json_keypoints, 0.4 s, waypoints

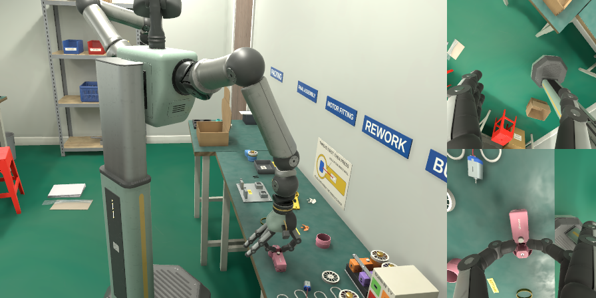R 37 -646 43, 0 -1 -100, -75 66 -1, 16, tips 0 -17 129, 23 99 132, 0 16 131, -23 99 132. L 313 463 376, 0 0 -100, 0 -100 0, 126, tips 0 76 145, 23 -74 147, 0 -74 147, -23 -74 147. Base. Camera -759 -1164 727, 67 65 -35, 71 -71 4
{"right": {"points": [37.2, -644.4, 162.6, 50.7, -657.4, 42.8, 24.0, -634.0, 42.5], "thumb": [0.0, -17.5, 129.3], "index": [23.0, 99.2, 132.3], "middle": [0.0, 15.8, 131.0], "ring": [-23.0, 99.5, 131.8]}, "left": {"points": [313.6, 463.1, 496.2, 313.5, 390.0, 376.2, 313.4, 536.1, 376.1], "thumb": [0.0, 75.7, 144.9], "index": [23.0, -74.1, 146.5], "middle": [0.0, -74.1, 146.5], "ring": [-23.0, -74.1, 146.5]}, "base": [0.0, 0.0, 0.000]}

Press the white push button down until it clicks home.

{"right": {"points": [37.8, -644.1, 162.0, 49.4, -655.4, 42.1, 26.7, -635.5, 41.9], "thumb": [0.0, -13.9, 129.3], "index": [23.0, 101.9, 129.8], "middle": [0.0, 11.8, 131.0], "ring": [-23.0, 101.5, 129.9]}, "left": {"points": [313.4, 463.0, 496.2, 313.2, 389.9, 376.3, 313.2, 536.0, 376.2]}, "base": [-0.1, -0.1, 0.000]}
